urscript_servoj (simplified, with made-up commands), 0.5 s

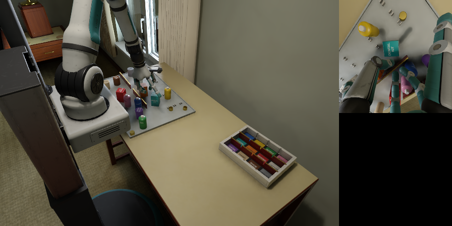R joints -40 29 126 -22 21 -108, 419 256 114, 16 -4 -99, -97 20 -17, 20, tips 0 -18 146, 112 -37 130, 11 14 146, -11 15 147, -112 -36 129. Torso joints 773. Base. Camera -44 -661 799, 43 64 -64, 83 -55 0
servoj([-0.6965, 0.5019, 2.1936, -0.3829, 0.3731, -1.8890])
rq_move(223)
set_thumb([0.000, -0.018, 0.146])
set_index([0.112, -0.037, 0.130])
set_middle([0.011, 0.014, 0.146])
set_ring([-0.011, 0.015, 0.147])
set_little([-0.112, -0.036, 0.129])
set_torso([0.773])
set_base([0.000, 0.000, 0.0000])

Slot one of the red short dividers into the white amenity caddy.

servoj([-0.8081, 0.5610, 2.1248, -0.3350, 0.3713, -1.9855])
set_index([0.113, -0.037, 0.129])
set_base([0.000, 0.000, 0.0001])
